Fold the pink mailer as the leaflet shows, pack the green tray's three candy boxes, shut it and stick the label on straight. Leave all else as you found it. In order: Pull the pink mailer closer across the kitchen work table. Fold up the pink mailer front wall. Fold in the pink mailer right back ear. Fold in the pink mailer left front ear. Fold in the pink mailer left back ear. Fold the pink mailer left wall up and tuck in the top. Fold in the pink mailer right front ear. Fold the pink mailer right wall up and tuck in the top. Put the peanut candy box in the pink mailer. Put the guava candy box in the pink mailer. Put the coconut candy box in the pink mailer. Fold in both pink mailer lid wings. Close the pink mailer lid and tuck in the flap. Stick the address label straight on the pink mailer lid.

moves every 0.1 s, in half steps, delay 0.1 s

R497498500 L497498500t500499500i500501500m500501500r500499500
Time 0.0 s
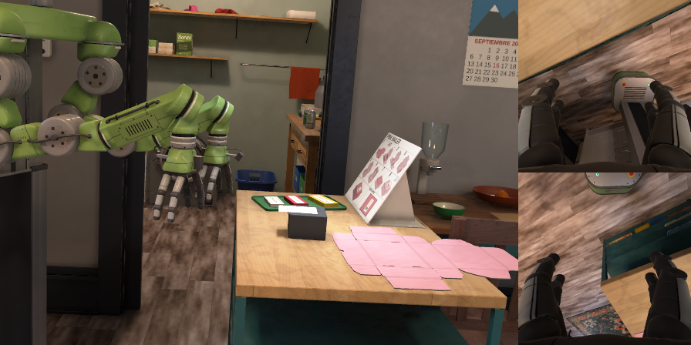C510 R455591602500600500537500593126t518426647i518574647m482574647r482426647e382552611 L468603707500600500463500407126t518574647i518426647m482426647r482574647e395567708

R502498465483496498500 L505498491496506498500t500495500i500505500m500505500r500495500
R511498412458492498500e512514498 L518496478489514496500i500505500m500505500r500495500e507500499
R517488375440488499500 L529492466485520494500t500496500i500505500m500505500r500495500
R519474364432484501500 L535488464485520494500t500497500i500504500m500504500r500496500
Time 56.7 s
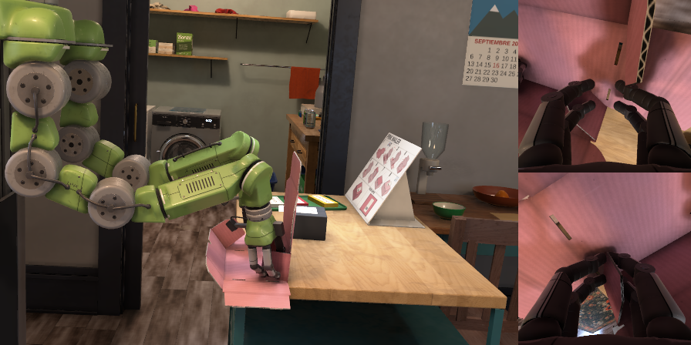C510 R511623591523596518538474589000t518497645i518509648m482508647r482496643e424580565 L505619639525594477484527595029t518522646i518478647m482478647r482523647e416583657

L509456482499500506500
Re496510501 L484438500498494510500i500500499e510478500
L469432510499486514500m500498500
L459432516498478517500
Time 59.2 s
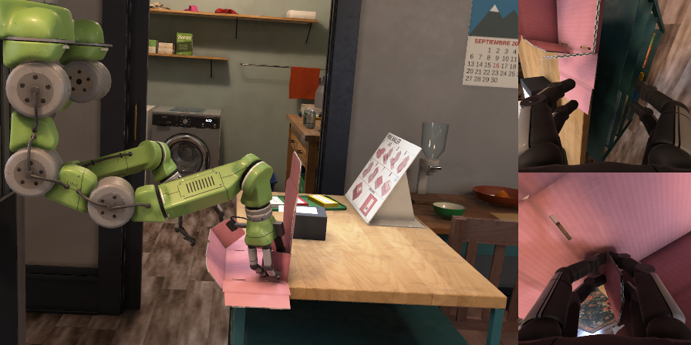C510 R511623591523596518538474589000t518497645i518509648m482508647r482496643e424580565 L466620656564577501425562480085t518551647i518450646m482450647r482550647e352585658

L497578505492480491500
L508574501
L514570501
L514566501
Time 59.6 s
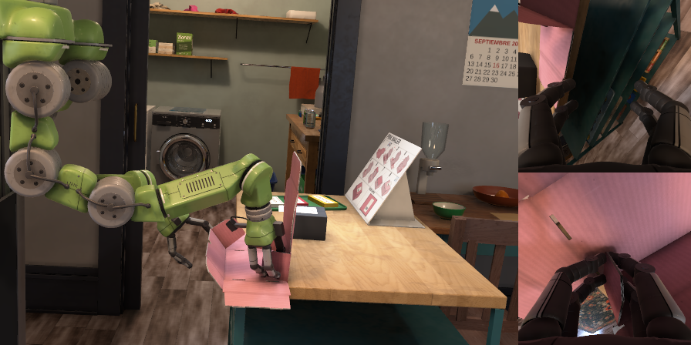C510 R511623591523596518538474589000t518497645i518509648m482508647r482496643e424580565 L464636658570572506435567464085t518551647i518450646m482450647r482550647e345586660

L510542500
L507516499
hold
hold
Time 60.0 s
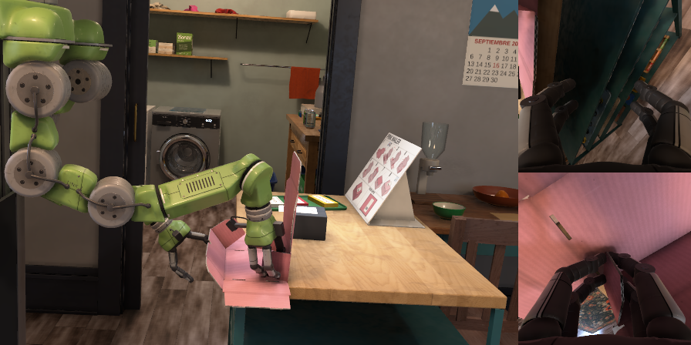C510 R511623591523596518538474589000t518497645i518509648m482508647r482496643e424580565 L464645658570572506434567465085t518551647i518450646m482450647r482550647e346588660

hold
hold
L506502501
hold
L506502501
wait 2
L524504501
L542506502
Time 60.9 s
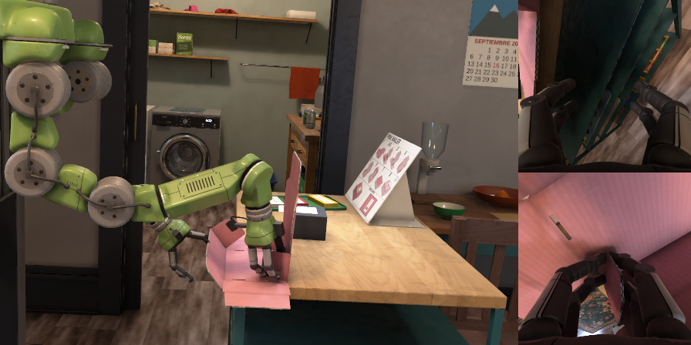C510 R511623591523596518538474589000t518497645i518509648m482508647r482496643e424580565 L465644658569572506434567465085t518551647i518450646m482450647r482550647e346588660

L552508501
L547506501498502501500
L535490502496502501500
L521472504493500501500
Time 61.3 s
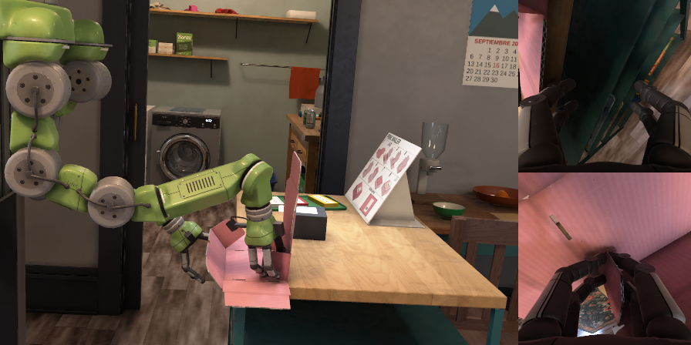C510 R511623591523596518538474589000t518497645i518509648m482508647r482496643e424580565 L473645659569572505434566465085t518551647i518450646m482450647r482550647e354591659

L511456501490500500500i500499500
L506448501486500501500
L503446495482500499500i500496500
L506446488480500501500
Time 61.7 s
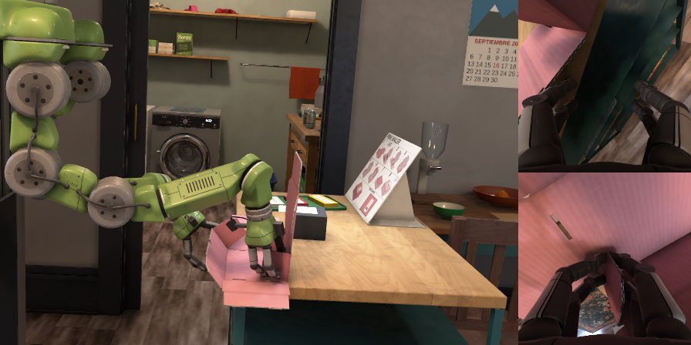C510 R511623591524595518539474588000t518497645i518510648m482508647r482496644e424580565 L474635659569572499434563459083t518551647i518452647m482450647r482550647e355590656

L506446482480500501500i500495500
L508446481481498502500i500495499e507502497
L509448480483498504500i500495499e513504500
L512448477485500504500i500495499e517500502
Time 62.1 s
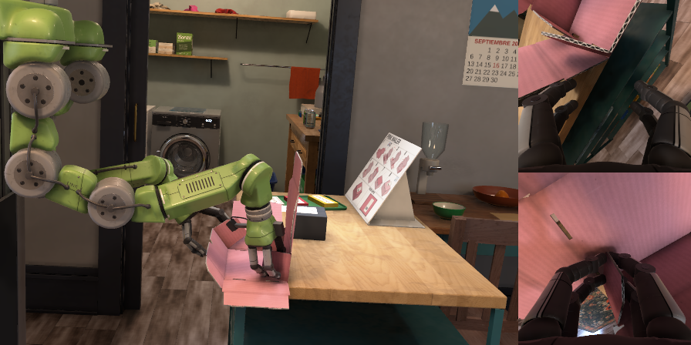C510 R511623591524595518539473588000t518497645i518510648m482508647r482496644e424580565 L474624655569571490434556450084t518551647i518451647m482450647r482550647e355589655

L513452472491504505500i500495499e521496506
L516460466495510504500i500496499
L525468461501514502500
L533476461506516501500i500499500
